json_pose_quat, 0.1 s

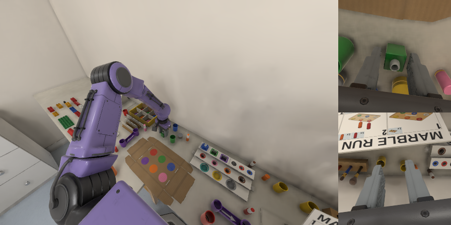R 417 -339 319, 0 1 -100, -18 98 1, 33. L 494 358 32, 0 0 -100, 9 100 0, 41. Base. Head 35 42. Camera 119 48 657, 61 43 -67, 57 -82 0
{"right": {"position": [0.417, -0.339, 0.319], "rotation": [0.001, -0.092, 0.996, 0.004], "gripper": 0.033}, "left": {"position": [0.494, 0.358, 0.032], "rotation": [0.001, 0.046, 0.999, 0.001], "gripper": 0.041}, "base": [0.000, 0.000, 0.000], "head": [0.610, 0.732]}

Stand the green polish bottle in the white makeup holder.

{"right": {"rotation": [0.001, -0.092, 0.996, 0.005]}, "left": {"position": [0.494, 0.358, 0.031], "gripper": 0.001}, "head": [0.607, 0.732]}
